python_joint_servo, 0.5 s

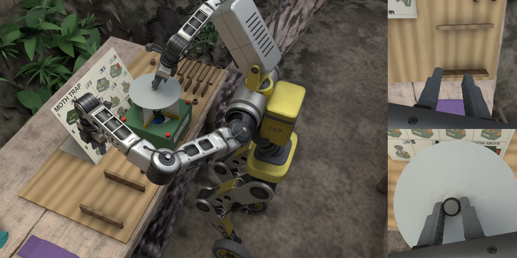R joints 131 7 -105 97 -73 69 71, 424 62 298, 39 11 -91, 26 -96 0, 23. L joints 123 63 -108 80 -78 104 -89, 456 420 284, 0 0 -100, -97 25 0, 29. Torso joints 348. Base. Camera -113 1003 1289, 24 -60 -76, -92 -40 3
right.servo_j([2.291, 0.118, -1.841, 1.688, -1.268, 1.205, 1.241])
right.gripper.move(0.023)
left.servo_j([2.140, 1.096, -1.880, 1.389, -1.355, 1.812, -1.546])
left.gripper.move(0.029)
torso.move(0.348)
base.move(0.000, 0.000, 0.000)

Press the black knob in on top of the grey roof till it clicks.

right.servo_j([2.278, 0.116, -1.852, 1.699, -1.285, 1.191, 1.254])
right.gripper.move(0.000)
left.servo_j([2.138, 1.093, -1.880, 1.384, -1.355, 1.811, -1.548])
